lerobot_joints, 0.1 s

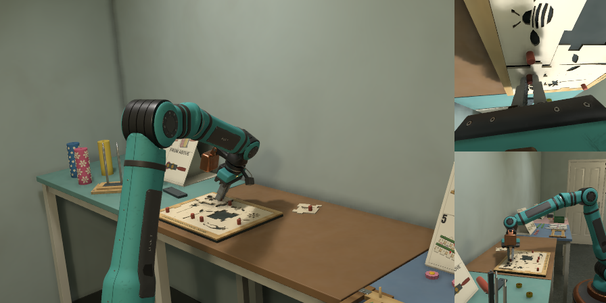R joints -38 17 97 33 66 -98, 584 546 818, -26 43 -87, -85 -52 0, 11. Camera -192 -1254 1466, 40 88 -24, 90 -43 -7
{"j1.pos": -37.8, "j2.pos": 16.7, "j3.pos": 97.3, "j4.pos": 33.0, "j5.pos": 66.2, "j6.pos": -97.6, "grip.pos": 10}

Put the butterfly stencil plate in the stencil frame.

{"j1.pos": -37.7, "j2.pos": 16.8, "j3.pos": 97.3, "j4.pos": 33.1, "j5.pos": 66.1, "j6.pos": -97.7, "grip.pos": 0}
